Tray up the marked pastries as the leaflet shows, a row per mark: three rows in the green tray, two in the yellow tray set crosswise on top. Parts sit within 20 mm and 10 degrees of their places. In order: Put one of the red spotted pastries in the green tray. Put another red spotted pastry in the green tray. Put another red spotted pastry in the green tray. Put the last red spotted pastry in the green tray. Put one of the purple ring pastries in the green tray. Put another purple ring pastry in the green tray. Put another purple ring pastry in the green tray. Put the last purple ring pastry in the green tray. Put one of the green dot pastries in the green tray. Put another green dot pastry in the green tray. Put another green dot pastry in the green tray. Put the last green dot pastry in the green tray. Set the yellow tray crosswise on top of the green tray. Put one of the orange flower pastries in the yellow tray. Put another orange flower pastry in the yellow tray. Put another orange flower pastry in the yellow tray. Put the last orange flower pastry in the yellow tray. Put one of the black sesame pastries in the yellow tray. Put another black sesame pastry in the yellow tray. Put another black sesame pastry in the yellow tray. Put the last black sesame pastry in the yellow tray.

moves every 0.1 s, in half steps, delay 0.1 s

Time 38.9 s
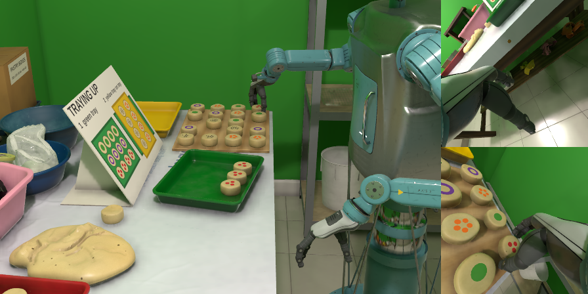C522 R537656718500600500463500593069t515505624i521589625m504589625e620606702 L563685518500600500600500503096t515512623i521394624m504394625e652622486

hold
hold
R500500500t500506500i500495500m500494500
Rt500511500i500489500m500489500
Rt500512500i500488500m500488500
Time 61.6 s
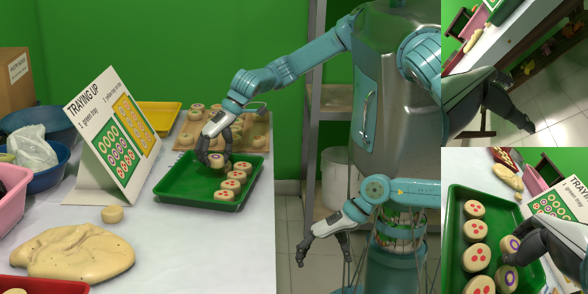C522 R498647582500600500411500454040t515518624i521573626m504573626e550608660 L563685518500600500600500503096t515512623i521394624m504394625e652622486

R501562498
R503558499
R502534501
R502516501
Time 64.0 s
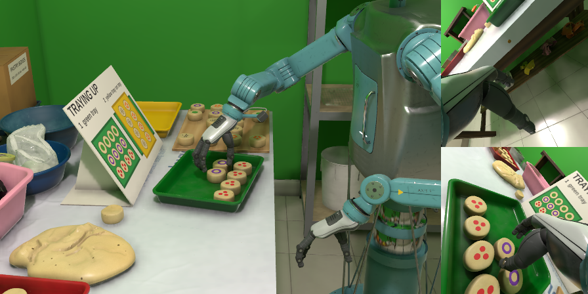C522 R498644585499600500408499460064t515507625i521586625m504587625e551608660 L563685518500600500600500503096t515512623i521394624m504394625e652622486

R501434570500528500500
R498460592500530500500
R498482603501534498500
R500496606501536498500
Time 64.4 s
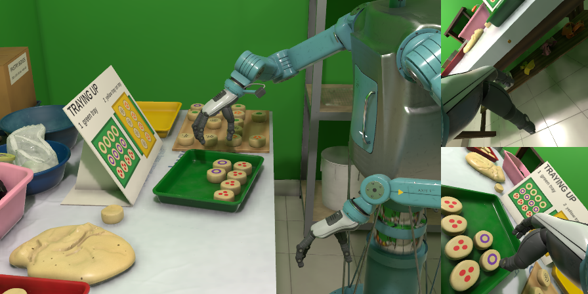C522 R498636604500600500402500483064t515507625i521586625m504587625e553605672 L563685518500600500600500503096t515512623i521394624m504394625e652622486

R500500606500536500500
R499500608500536500500
R498500605501536498500e534482554
R498500603503536499500e532480549
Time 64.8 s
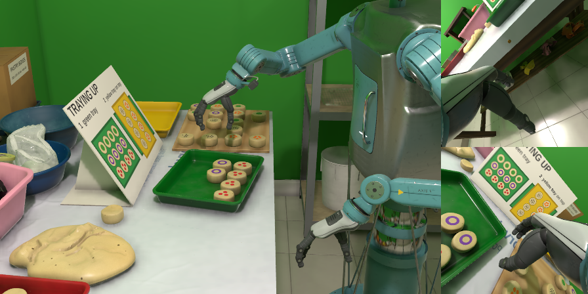C522 R498636627500600500400500509064t515507625i521586625m504587625e561603684 L563685518500600500600500503096t515512623i521394624m504394625e652622486

R499500601502536501500e533484545
R499502601500536500500e534484541
R499500601500536500500
R499500601501536498500
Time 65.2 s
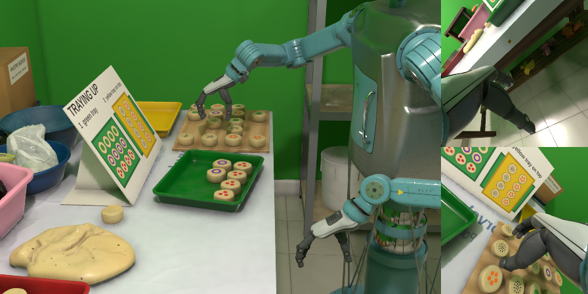C522 R498636649500600500407500536064t515507625i521586625m504587625e569599694 L563685518500600500600500503096t515512623i521394624m504394625e652622486

R499500601501538498500
R498500603502538501500
R500500606502536501500
R499504608500534500500
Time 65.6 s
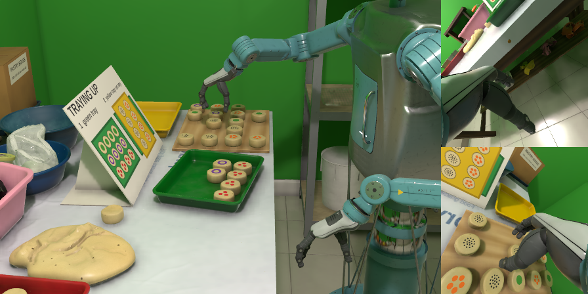C522 R497636672500600500420500560064t515507625i521586625m504587625e576595700 L563685518500600500600500503096t515512623i521394624m504394625e652622486

R499506608500534500500e524476523
R500514606502534501500e519480519
R499524601502532501500e516488514
R499536589500528500500
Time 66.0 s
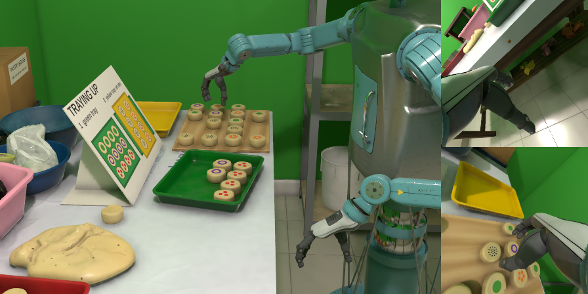C522 R497640691500600500434500576064t515507625i521586625m504587625e580591704 L563685518500600500600500503096t515512623i521394624m504394625e652622486

R498546567500524500500
R501548540502516501500
R500536517
R500522506
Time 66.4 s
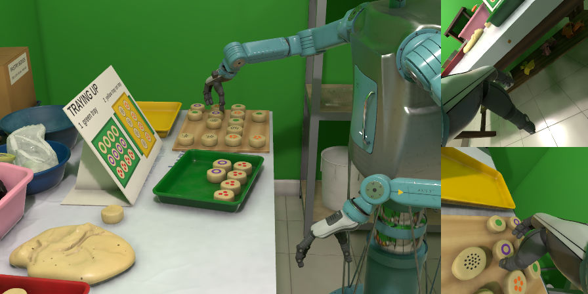C522 R497649702500600500444500583064t515507625i521586625m504587625e581594704 L563685518500600500600500503096t515512623i521394624m504394625e652622486

R500510500500500500500
hold
hold
hold
R500522500t500497500i500503500m500502500
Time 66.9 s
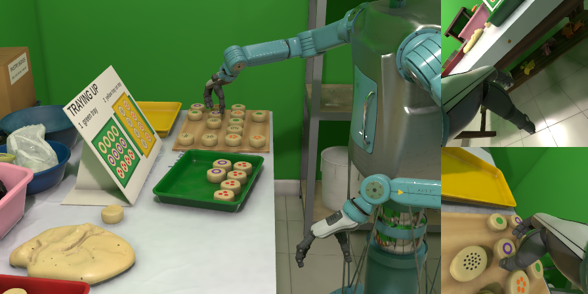C522 R497650701500600500444500583064t515507625i521586625m504587625e581594703 L563685518500600500600500503096t515512623i521394624m504394625e652622486

R500542500
R500538500
R500520500
R500508500
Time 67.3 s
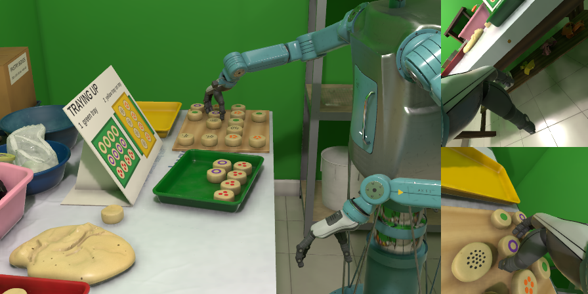C522 R497656702500600500444500583069t515505625i521589625m504588625e581597702 L563685518500600500600500503096t515512623i521394624m504394625e652622486

R500504500
hold
hold
Rt500502500i500496500m500497500
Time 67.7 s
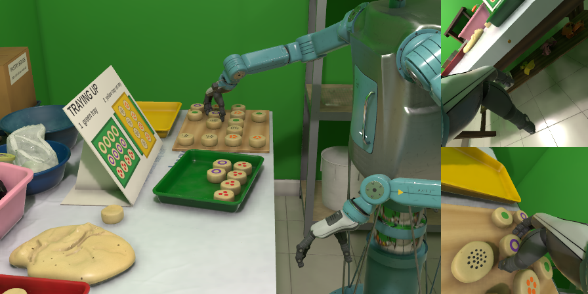C522 R497657702500600500444500583068t515505625i521588625m504588625e581597702 L563685518500600500600500503096t515512623i521394624m504394625e652622486

Rt500508500i500491500m500492500
Rt500511500i500487500m500488500
Rt500511500i500488500m500488500
Rt500510500i500488500m500488500
Rt500501500i501500500m500501500
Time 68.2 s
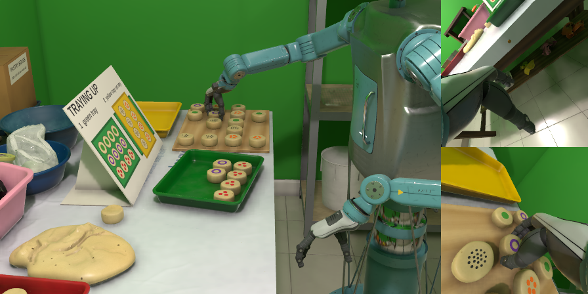C522 R497657702500600500444500583049t515513625i521576625m504577625e581597702 L563685518500600500600500503096t515512623i521394624m504394625e652622486

Rt501506499i500500499m500502499
Rt501510499i500498499m500501499
R500496500t500508499
R500474500t500508499i499492499m500495499
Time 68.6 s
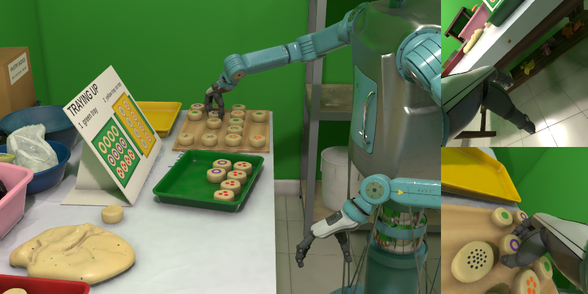C522 R497657702500600500444500583047t515515624i521577625m504578625e581597702 L563685518500600500600500503096t515512623i521394624m504394625e652622486

R499450496500498500500m500494499
R500440470500490500500t500508499
R499444441500482500500
R498466415500474500500
